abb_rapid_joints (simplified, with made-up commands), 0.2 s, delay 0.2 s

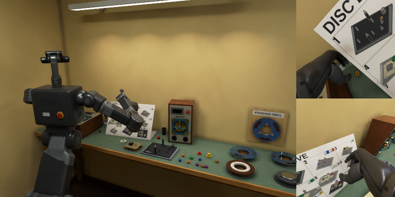R joints 0 61 3 133 28 -85 105, 422 -378 236, 48 28 -83, 49 -87 -1, 26, tips 15 19 124, 15 75 125, 7 44 74, -10 40 66, -21 39 59. L joints 67 1 -77 63 39 -62 46, 577 -92 118, -1 0 -100, -94 35 1, 33, tips 15 -23 124, 23 -70 125, 6 -70 125, -10 -40 66, -21 -39 59. Torso joints 368. Base. Camera -1314 -908 836, 94 21 -26, 21 -98 -2
T_ROB_R: MoveAbsJ [-0.2,61.1,2.5,133.3,27.9,-85.0,104.9], v10, fine, tool0;
T_ROB_R: g_MoveTo 25.5;
T_ROB_R: Set_thumb [15.1,19.0,124.3];
T_ROB_R: Set_index [14.8,75.0,125.4];
T_ROB_R: Set_middle [6.6,44.0,73.9];
T_ROB_R: Set_ring [-9.8,40.4,65.7];
T_ROB_R: Set_little [-21.1,38.9,59.4];
T_ROB_L: MoveAbsJ [67.2,1.5,-77.3,63.4,39.1,-61.9,45.7], v10, fine, tool0;
T_ROB_L: g_MoveTo 32.6;
T_ROB_L: Set_thumb [15.0,-22.7,124.4];
T_ROB_L: Set_index [23.5,-70.3,125.4];
T_ROB_L: Set_middle [6.0,-70.2,125.2];
T_ROB_L: Set_ring [-9.7,-40.4,65.6];
T_ROB_L: Set_little [-21.5,-39.3,59.5];
Set_torso [367.8];
Set_base [0.0,0.0,0.0];

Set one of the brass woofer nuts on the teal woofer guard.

T_ROB_R: MoveAbsJ [-17.6,60.2,18.9,122.5,28.9,-72.2,97.2], v400, fine, tool0;
T_ROB_R: g_MoveTo 25.6;
T_ROB_R: Set_thumb [15.2,18.9,124.3];
T_ROB_R: Set_index [14.8,75.1,125.4];
T_ROB_R: Set_middle [6.6,44.0,74.1];
T_ROB_R: Set_ring [-9.8,40.5,65.7];
T_ROB_R: Set_little [-20.9,38.8,59.5];
T_ROB_L: MoveAbsJ [64.9,0.8,-79.7,60.1,37.2,-57.3,46.7], v80, fine, tool0;
T_ROB_L: g_MoveTo 32.4;
T_ROB_L: Set_thumb [14.9,-22.9,124.3];
T_ROB_L: Set_middle [6.1,-70.1,125.2];
T_ROB_L: Set_ring [-9.8,-40.6,64.8];
T_ROB_L: Set_little [-21.3,-39.4,59.5];
